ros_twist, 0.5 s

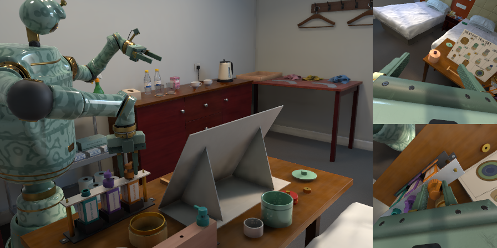R 417 -245 131, 0 0 -100, 95 32 0, 31. L 458 350 430, 88 -26 -40, -28 -96 0, 110. Base. Camera 615 -1174 534, -1 96 -27, 100 0 -4

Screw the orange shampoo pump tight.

right_twist: {linear: {x: 0.000, y: 0.000, z: 0.000}, angular: {x: -0.02, y: 0.00, z: -0.27}}
right_gripper: {position: 0.027}
left_twist: {linear: {x: 0.000, y: 0.000, z: 0.000}, angular: {x: 0.00, y: 0.00, z: 0.00}}
left_gripper: {position: 0.110}
cmd_vel: {linear: {x: 0.000, y: 0.000}, angular: {z: 0.000}}
